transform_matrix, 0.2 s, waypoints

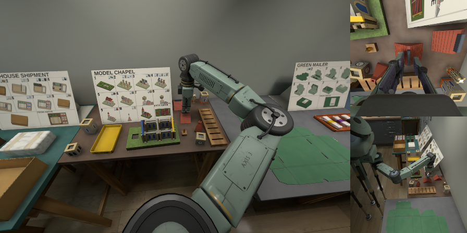R 758 -115 928, 0 -1 -100, 100 -7 0, 22. Base. Head -5 43. Camera 239 -7 1346, 73 -7 -68, -9 -100 0
matrix: 0.070 0.998 0.000 0.758 0.998 -0.070 -0.005 -0.115 -0.005 0.001 -1.000 0.928; gripper: 0.022
base: 0.000 0.000 0.000
head: -0.089 0.746

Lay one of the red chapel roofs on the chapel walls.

matrix: 0.070 0.998 0.000 0.759 0.998 -0.070 -0.004 -0.116 -0.004 0.000 -1.000 0.912
